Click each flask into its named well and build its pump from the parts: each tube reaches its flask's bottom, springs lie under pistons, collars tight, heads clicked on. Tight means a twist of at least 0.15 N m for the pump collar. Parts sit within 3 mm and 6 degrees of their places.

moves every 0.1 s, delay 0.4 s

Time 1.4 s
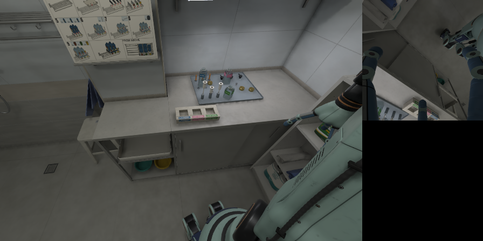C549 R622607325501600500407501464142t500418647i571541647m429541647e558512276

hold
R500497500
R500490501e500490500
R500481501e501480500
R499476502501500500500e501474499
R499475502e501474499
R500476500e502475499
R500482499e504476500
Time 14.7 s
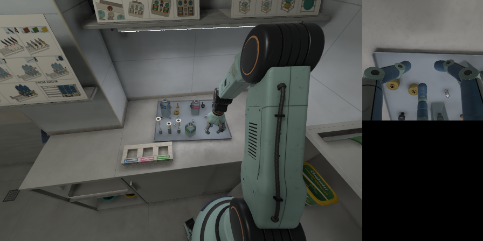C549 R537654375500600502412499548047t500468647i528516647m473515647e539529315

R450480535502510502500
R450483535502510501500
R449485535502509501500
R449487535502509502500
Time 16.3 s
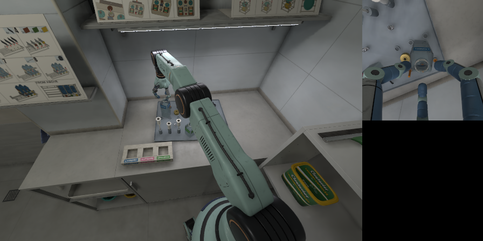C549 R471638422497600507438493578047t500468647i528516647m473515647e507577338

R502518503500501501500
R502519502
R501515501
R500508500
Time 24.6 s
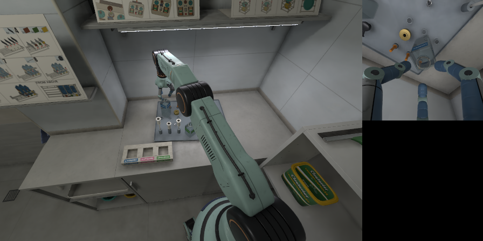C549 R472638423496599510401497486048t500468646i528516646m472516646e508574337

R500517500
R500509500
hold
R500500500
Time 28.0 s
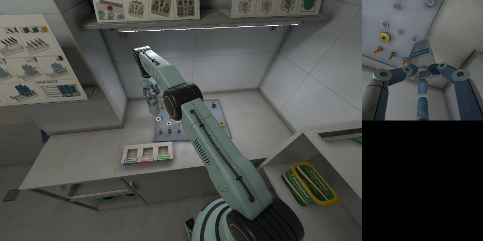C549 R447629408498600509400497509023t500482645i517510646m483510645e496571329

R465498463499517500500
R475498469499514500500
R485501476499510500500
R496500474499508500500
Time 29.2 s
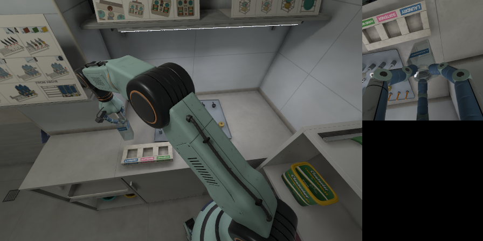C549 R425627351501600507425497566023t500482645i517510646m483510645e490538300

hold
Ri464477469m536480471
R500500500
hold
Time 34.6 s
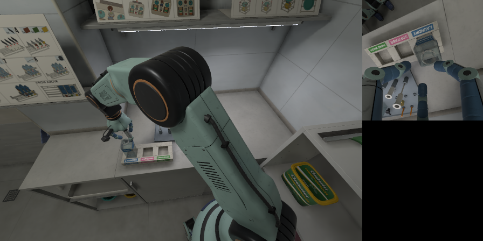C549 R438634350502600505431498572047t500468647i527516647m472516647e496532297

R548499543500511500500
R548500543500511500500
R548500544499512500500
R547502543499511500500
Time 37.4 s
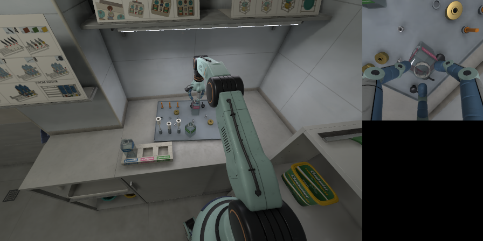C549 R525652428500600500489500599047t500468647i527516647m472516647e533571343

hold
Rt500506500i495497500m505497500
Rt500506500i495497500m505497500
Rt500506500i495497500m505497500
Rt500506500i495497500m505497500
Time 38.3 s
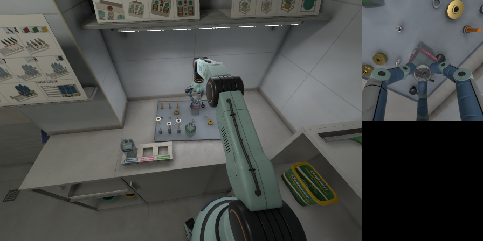C549 R525652428500600500489500599028t500479647i519511647m481511647e533571343

Rt500525487i471483480m528484480
Rt500523487
hold
Ri472482480m529484480
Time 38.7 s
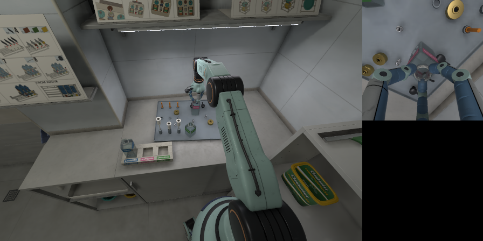C549 R525653428500600500489500599024t500480646i517510646m483510646e533571343

hold
R500498500
R499488499
R499475497500499500500
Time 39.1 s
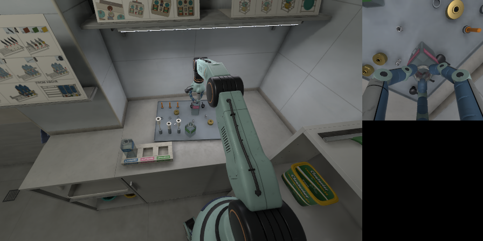C549 R525652428500600500489500599023t500481646i517511646m483510646e533571343

R496462490500496501500
R492454481500491501500t500524486i470481478m530483478
R487452467500484500500t500527484i467479474m533481474
R482456456499478500500t500530482i464477470m536480470
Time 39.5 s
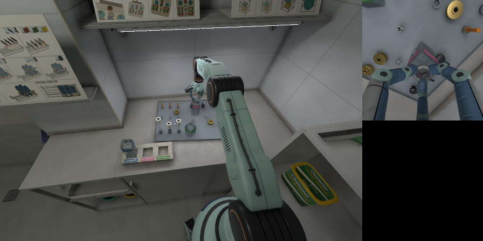C549 R525647427500600500489500599023t500481646i517511646m483510646e533568342

R478461449499474500500t500531480i463476468m538479468
R474468446500473500500m537479468
R471474444499473500500
R469478443499472500500
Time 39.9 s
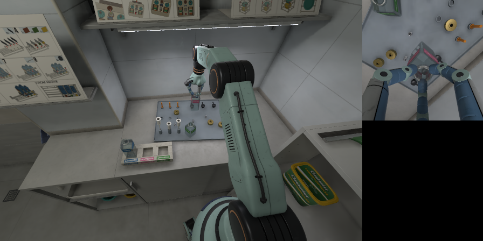C549 R520630417500600501471499596023t500481646i517511646m483510646e531546330

R466482444499472500500
R463486445499473500500
R458491446499473500500
R455496450499473500500
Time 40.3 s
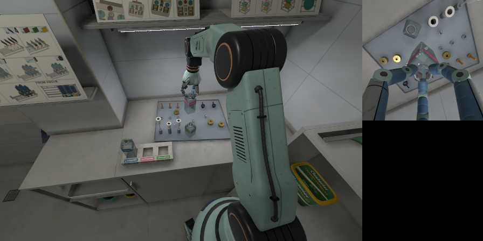C549 R508617393499600501436499576023t500481646i517510646m483510646e528526309

R451501453499472500500
R449506457499473501500
R446514462499473501500
R445522467500473501500
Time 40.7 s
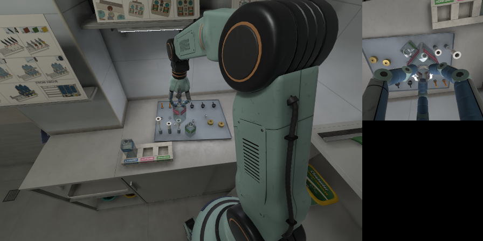C549 R488611367500600501408499539023t500481646i517510646m483510646e525517294

R449532474500475501500
R456540479499477500500
R468544486499483500500
R479543492500490501500
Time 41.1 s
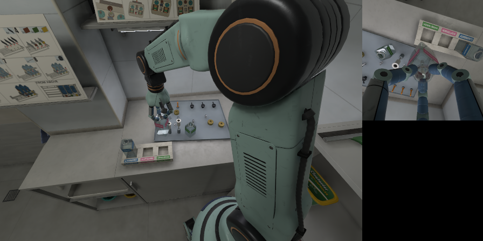C549 R465617350499600501400499499023t500481646i517510646m483510646e517518290

R490534497500495501500
R497522499
R499511500
hold
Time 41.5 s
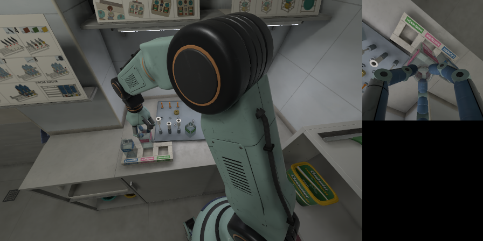C549 R452632344500600500403500475023t500481646i517510646m483510646e506525294

R500500500
hold
hold
R500502500
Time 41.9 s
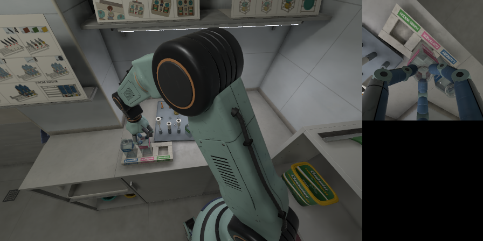C549 R450641343499600500404499472023t500481646i517510646m483510646e503527296

R500505500
R500506500
R501505500500501500500
R501505500
R500505500
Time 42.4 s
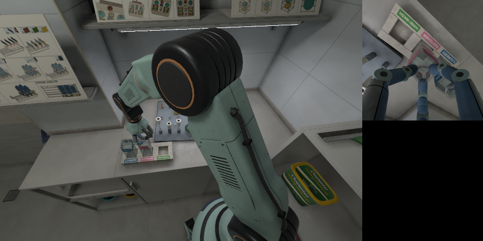C549 R450642343499600500404499472023t500481646i517510646m483510646e503527297

R500505500
R500506500
R500506500
R500506500
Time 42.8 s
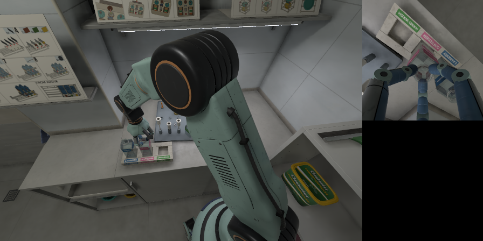C549 R450644343499600500404499473023t500481646i517510646m483510646e502528297

R500505500
R500505500
R500505500
R500506500
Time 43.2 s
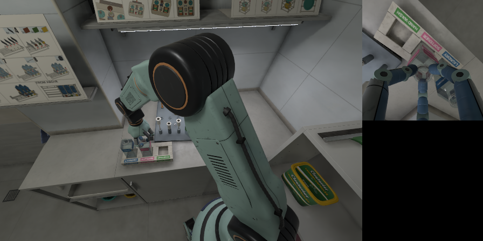C549 R450647343499600500404499473023t500481646i517510646m483510646e501529298

R500506500
R501506500
R501506500
R500508500
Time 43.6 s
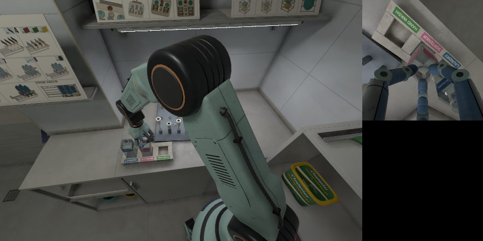C549 R450649343499600500404499473023t500481646i517510646m483510646e500530299

R500510500
R500512500i462478468m536478469
R499500501
R499499501
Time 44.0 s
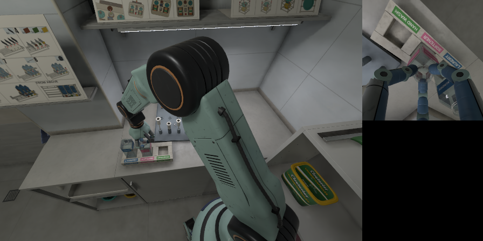C549 R450650343498600501404499473023t500482645i517510646m484510646e499531300

hold
hold
hold
hold
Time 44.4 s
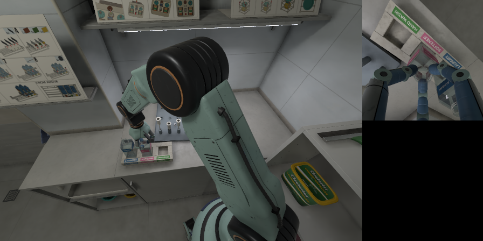C549 R450650343499600500404499473023t500481645i517510646m484510646e500531299

R500500501t500520490i475485484m524486484
Rt500504498i495497498m505497498
R500499501t500498500i501501500m499501500
Rt500496500i502501500m497501500
Rt500493500i505503500m494503500
Rt500492500i506503499m493503500
Rt500495501i505503500
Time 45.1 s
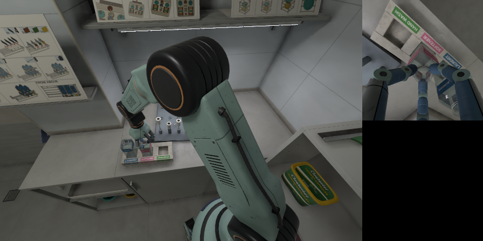C549 R450650343499600500404499473027t500479646i519512647m482511646e500531299

Ri502501500m498501500
R500498500t500497500i503501500m497502500
R500490500t500497500i502501500
R502482501499501500500
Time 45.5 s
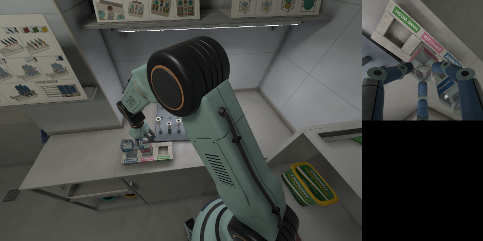C549 R450650343499600500404499473041t500471646i525515646m476514646e500531299

R510479506499503500500
R520479512500505500500
R534483520500511500500
R546487527500517500500
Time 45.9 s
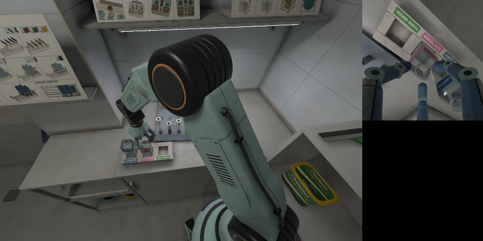C549 R450646343499600500404499474047t500469646i527516646m473516646e502529298

R552492532500521500500
R554497533500522499500
R555502534500522499500
R555506534500522499500
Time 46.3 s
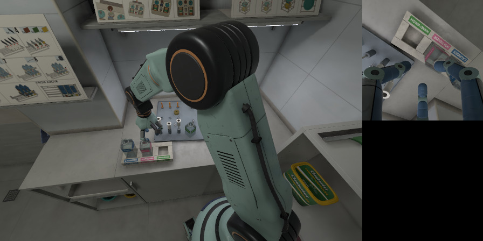C549 R464638352498600500401498490047t500468646i527516646m473516646e511524298

R554510533500522499500
R552514532500521499500
R546518529500518499500
R538522523500514499500
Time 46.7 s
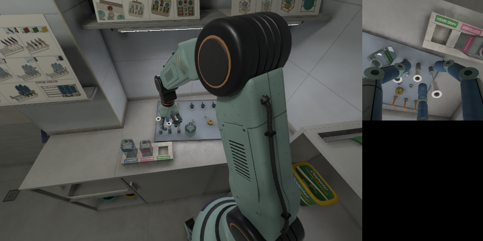C549 R489638366498600500403498523047t500468646i527516646m473516646e521524304

R525522515501508499500
R512518508501503499500
R504510503
hold
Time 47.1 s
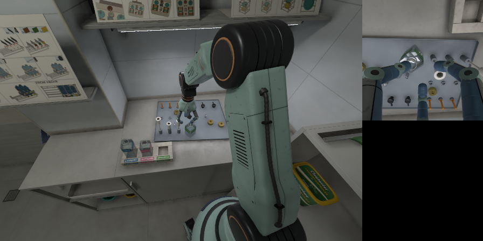C549 R509646378499600499413499549047t500468646i527516646m473516646e527529313

hold
hold
R499509499
R499518499500501499500
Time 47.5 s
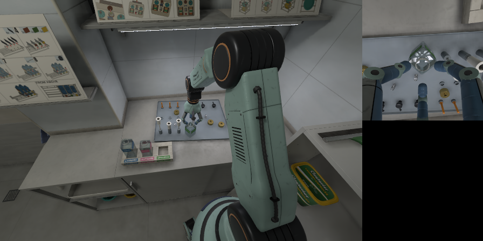C549 R513651381499600500414499551047t500468646i527516646m473516646e528532316

R500519500
R500515500
R500508500
R500503500
hold
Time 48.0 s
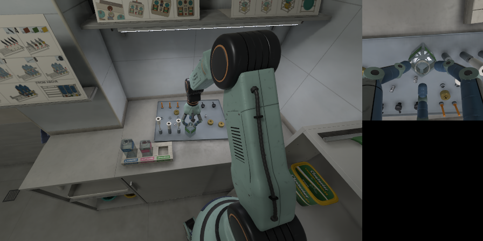C549 R513656380500600500415500552047t500468646i527516646m473516646e527534319

Rt500505500i496498500m503498500
hold
Rt500505500i496498500m503498500
Rt500505500i496498500m503498500
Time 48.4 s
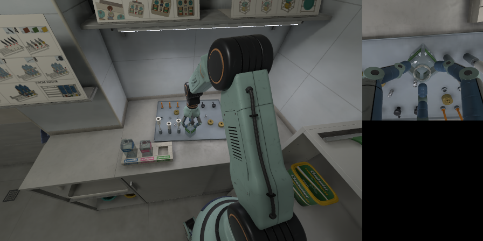C549 R513659380500600500415500552047t500468646i527516646m473516646e527535320

Rt500505500i496498500m503498500
Rt500505500i496498500m503498500
Rt500505500i496498500m503498500
Rt500505500i496497500m504498500
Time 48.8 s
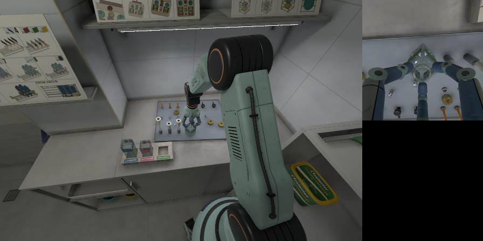C549 R513659380500600500415500552037t500475646i523513646m476514646e527535320

Rt500499500i496497500
Rt500505498i493496497m506497498
Rt500519491i478487487m521488488
Rt500530482i466481474m533481475
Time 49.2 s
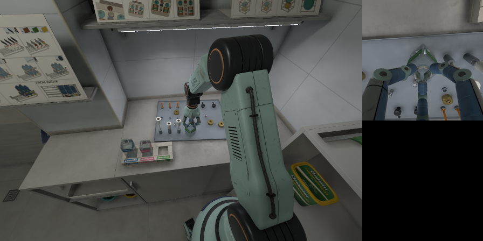C549 R513659380500600500415500552028t500480647i519512647m479512646e527535320

Rt500532479i463479469m537479470
Rt500529482i466479472m534480474
Rt500522487i472482480m528483481
Rt500521488i474483481m527484482
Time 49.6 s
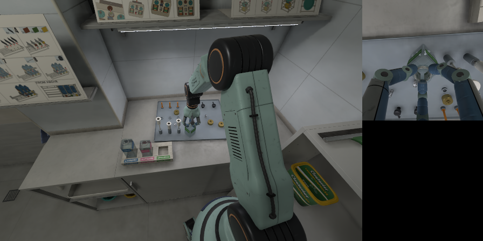C549 R513659380500600500415500552023t500482646i517511646m481511646e527535320

hold
R500498500i473483481
R500490499
R499481496500498500500
R496477485500494500500
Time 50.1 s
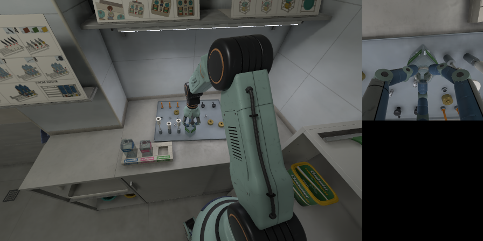C549 R513659380500600500415500552023t500482646i517511646m481511645e527535320

R493477471500489500500
R488478456500480501500t500524486i470481477m530482479
R481480445499472501500t500527483i467479473m533480475
R473484444499470500500t500530481i464478469m536478471
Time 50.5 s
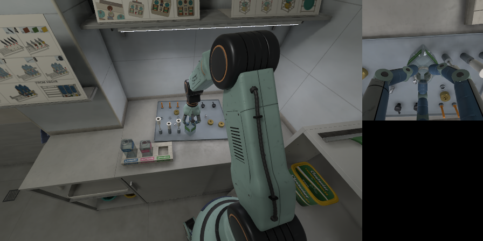C549 R512652377500600500413500549023t500482646i517511646m481511645e527531315

R466489449499471500500
R458494462499472501500
R452498475499473501500
R449503488499476501500
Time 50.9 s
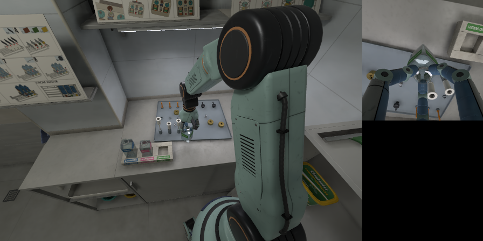C549 R502643353500600501400500508023t500483645i517511646m482511645e526519299

R450507498499479501500
R462511502500487501500
R478512503500494501500
R490508502
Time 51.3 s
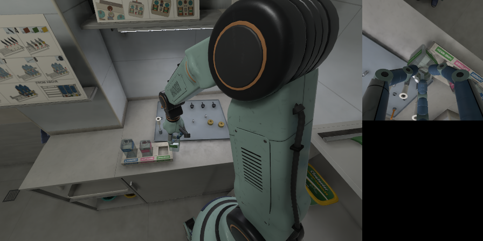C549 R481643344499600500405499470023t500483645i516511646m481511645e519519293

hold
hold
hold
R500501500
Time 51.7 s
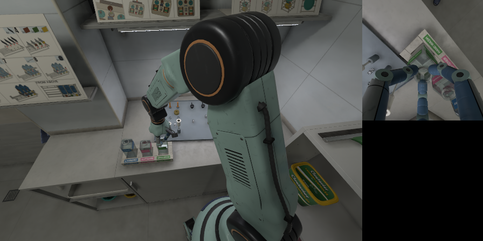C549 R472647345499600500408499462023t500483645i516511646m481511645e512523297

R501503500
R501505500
R501506500
R501506500500499500500
R500505500
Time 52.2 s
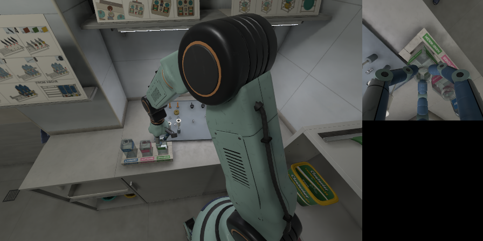C549 R472647345499600500408499462023t500483645i516511646m481511645e512523298

R500505500
R500505501t500524486i470480477m530482478
R500505501t500521488i474482481m527484482
R500505500
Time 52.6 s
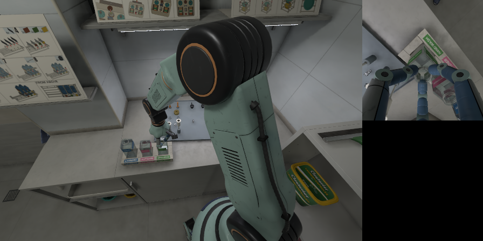C549 R472650345499600500408499461023t500483645i516511646m481511645e511524299

R500506500
R500506500
R500505500
R500505500
